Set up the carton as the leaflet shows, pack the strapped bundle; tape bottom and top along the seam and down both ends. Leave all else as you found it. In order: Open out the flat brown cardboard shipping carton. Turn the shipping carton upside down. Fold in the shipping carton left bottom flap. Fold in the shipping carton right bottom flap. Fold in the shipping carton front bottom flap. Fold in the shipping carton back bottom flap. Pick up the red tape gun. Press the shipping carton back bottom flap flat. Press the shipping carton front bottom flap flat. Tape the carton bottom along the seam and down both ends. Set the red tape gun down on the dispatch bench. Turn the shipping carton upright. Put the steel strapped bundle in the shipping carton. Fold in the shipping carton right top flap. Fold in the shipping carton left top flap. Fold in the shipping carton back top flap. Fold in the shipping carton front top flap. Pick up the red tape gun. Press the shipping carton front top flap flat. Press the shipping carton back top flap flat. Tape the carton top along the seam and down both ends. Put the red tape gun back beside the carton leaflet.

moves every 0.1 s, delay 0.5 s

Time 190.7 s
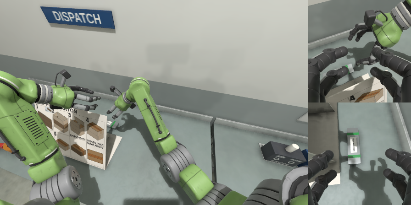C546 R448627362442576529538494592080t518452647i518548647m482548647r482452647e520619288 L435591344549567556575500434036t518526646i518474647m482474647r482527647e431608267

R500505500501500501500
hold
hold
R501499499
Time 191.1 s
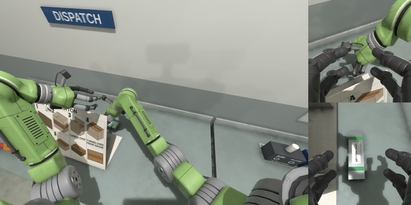C546 R435643365443577529535491593080t518452647i518548647m482548647r482452647e515621288 L435591344549567556575500434036t518526646i518474647m482474647r482527647e431608267

hold
R501507499497500496500t500505500i500496500m500495500r500504500
R501521499492500488500
R501531499489501483500i500496500m500495500r500505500
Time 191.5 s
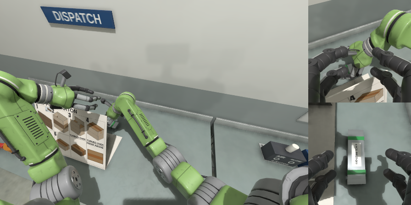C546 R433647365442576530534489593080t518452647i518548647m482548647r482452647e514622288 L435591344549567556575500433036t518526646i518474647m482474647r482527647e431608267

R501534500488501481500t500503500i500495500m500495500r500505500
R501531500489501482500t500504500i500495500m500495500r500505500
R501525499491500485500t500504500i500495500m500495500r500505500
R502519499494500488500t500505500i500495500m500495500r500505500
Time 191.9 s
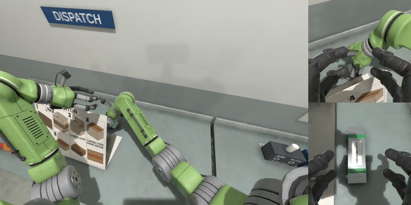C546 R433648365444578529534490594079t518453647i518548647m482547647r482453647e514621288 L435591344549567556575500433036t518526646i518474647m482474647r482527647e431608267

R502513499496500492500t500505500i500495500m500495500r500505500
R501507498497500495500t500505500i500495500m500495500r500505500
R501504498t500505500i500495500m500495500r500505500
R502503498t500506500i500495500m500495500r500505500
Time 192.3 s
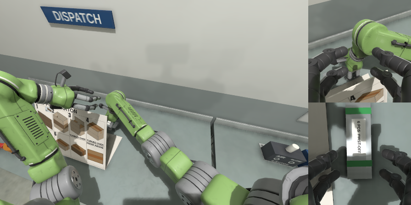C546 R434664365469594512533499594066t518460647i518541647m482540646r482459647e504609296 L435591344549567556575500434036t518526646i518474647m482474647r482527647e431608267

Rt500506500i500495500r500505500
Rt500506500i500494500m500495501r500505500
Rt500501500i500494500r500505500
Ri500499500m500495500r500505500
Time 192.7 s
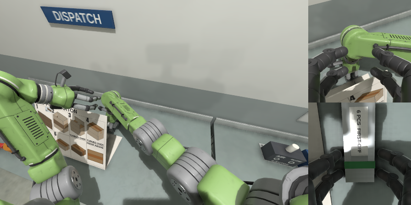C546 R434670365479598506533501594056t518465647i518536647m482536646r482464647e497598303 L435591344549567556575500434036t518526646i518474647m482474647r482527647e431608267

Rm500494500r500501500
hold
Rt500506498i500492498m500494499r500507499
Rt500516495i500478493m500480494r500521494
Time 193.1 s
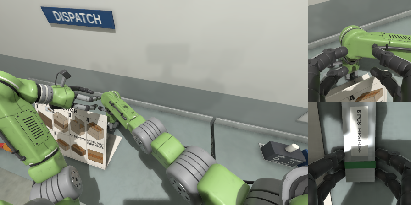C546 R434670365480598506533501594045t518470647i518531647m482532647r482469647e497596303 L435591344549567556575500433036t518526646i518474647m482474647r482527647e431608267

R502502498t500525491i500466487m500467488r500534487
R502499498t500527490i500462484m500463485r500537485e502509499 Le500499501
R502495498
R502491498
R502485499
R501479499
R502477498
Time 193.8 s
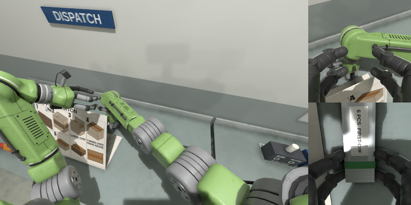C546 R434670365480598506533501594042t518472646i518529646m482529646r482471646e497596303 L435591344549567556575500433036t518526646i518474647m482474647r482527647e431608267

R504479497i500468487
R504484498
R502486499
Rt501510496i500471486m500467486r500538484
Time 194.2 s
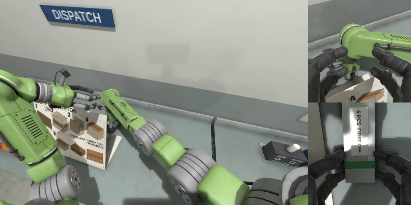C546 R435667364480598506533501594042t518472646i518529646m482529646r482472646e498598302 L436590344549567556575500433036t518526646i518474647m482474647r482527647e432607266

R502498498t500499501
Rr500543483
Rm500472487
hold
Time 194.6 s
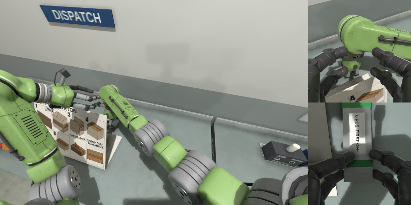C546 R435660364480598506533501594012t518493639i518520646m482525645r482467647e499598301 L436590344549567556575500433036t518526646i518474647m482474647r482527647e432607266

R502499498
hold
R501498498500500500500
hold
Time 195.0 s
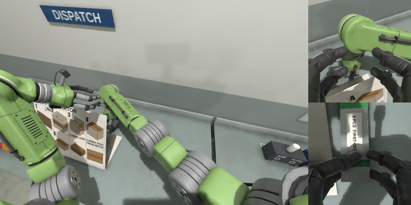C546 R435660364480598506533501594007t518495639i518518645m482522645r482464647e499598301 L435590344549567556575500433036t518526646i518474647m482474647r482527647e432607266

hold
hold
hold
hold
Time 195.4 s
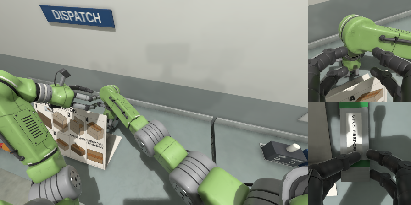C546 R435660364479598506533501594008t518495639i518518645m482522645r482464647e499598301 L435590344549567556575500433036t518526646i518474647m482474647r482527647e432607266

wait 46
R508498497502500504500
R516499495503500508500
R527502492504500510500
R533502491505500512500
R541506488505499513500t501500500i500494497m500472488r500536486
R545505487504499513500t500494502i500505502m500480493r500526492
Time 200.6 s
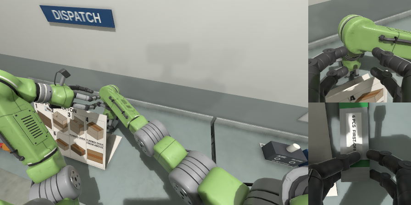C546 R435660364479598506534501594007t518494639i518518645m482522645r482464647e499598301 L435590344549567556575500433036t518526646i518474647m482474647r482527647e432607266

R546505487504500512500t500488504i500514505m500490497r500515496
R544504488504500510500t500484506i500520507m500498500r500506499
R540504489503500509500t500497502i500505502m500485496r500519495
R535504490502500507500t500512496i500484493m500471489r500532488
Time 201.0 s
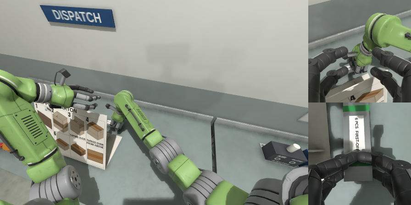C546 R446662361464592513534500594000t518492640i518504639m482526646r482469647e511615293 L436590344550567556575500433036t518526646i518474647m482474647r482527647e432607266

R527508492t500520492i500474488m500470487r500533486
R518507495t500517493i500478490m500478490r500524490
R509505498t500512496i500486494m500484494r500516495
Rt500493506i500511509m500510508r500489508
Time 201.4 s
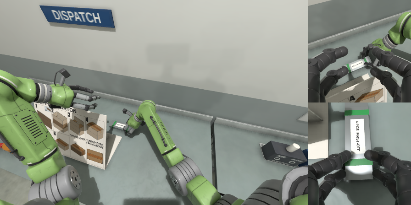C546 R463664356448584519534499594024t518478645i518518645m482527646r482472646e529629279 L435590344549567556575500433036t518526646i518474647m482474647r482527647e431607267

R501500499500500500500i500510508m500508507r500491507
R501499498t500496504i500507506m500505505r500494505
Rt500501501i500500502m500499501r500500502
Rt500504500i500496500m500496500r500503500
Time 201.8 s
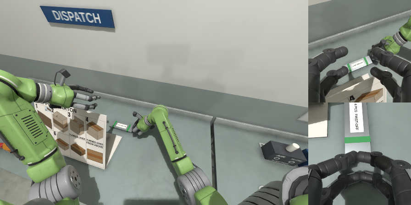C546 R473666354445581520534500594000t518492641i518502638m482506639r482495639e536634272 L435590344549567556575500433036t518526646i518474647m482474647r482527647e431607267

Rt500504500i500495500m500495500r500505500
Rt500504500i500495500m500496500r500505500
R500498499t500497500i500506500m500504500r500496500e500493499
R500493499t500490500i500513500m500511500r500489500e500491500
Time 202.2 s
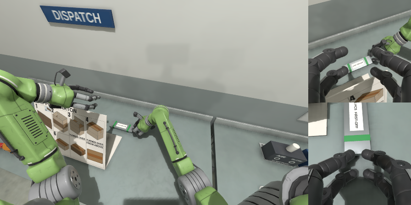C546 R473666354445581520534500594009t518486647i518511647m482513647r482487646e536634272 L435590344549567556575500433036t518526646i518474647m482474647r482527647e431607267

R500488499t500485500i500518500m500516500r500484500e499493502
R497488500499500498500t500483500i500519500m500518500r500482500e495495508
R492488502498499495500t500483500i500519500m500519500r500481500
R487492504497499491500t500483500i500519500m500519500r500481500
